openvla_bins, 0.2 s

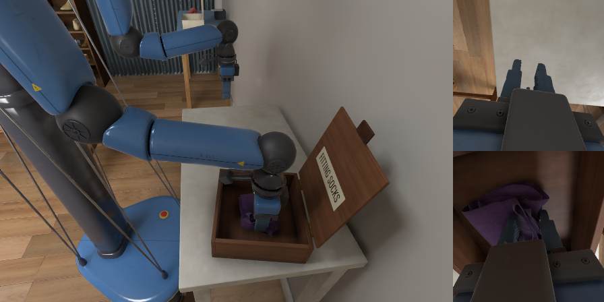R 83 166 563, -1 73 68, -6 68 -73, 35. L -2 -229 914, -2 75 66, 8 66 -75, 24. Base. Camera 539, 1 -75 -66

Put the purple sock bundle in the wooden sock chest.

127 130 114 125 127 129 67 128 128 128 128 128 128 64 128 128 128
